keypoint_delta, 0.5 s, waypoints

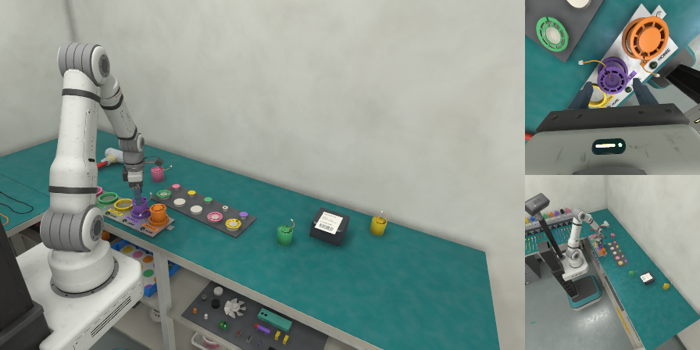R -423 712 1061, 0 100 1, 28 1 -96, 74. Base. Camera 807, 3 48 87, 100 -7 0

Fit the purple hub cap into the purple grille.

R599477505501501468501500528
